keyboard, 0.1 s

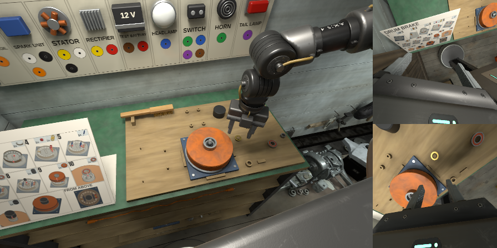R 182 496 374, -1 100 1, 95 1 -30, 55. L -426 136 123, 9 97 20, 96 -4 -26, 110. Base. Head -18 50. Camera 632, 0 77 64, 100 0 0

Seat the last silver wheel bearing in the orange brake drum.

R> d22 f2 w4 q1
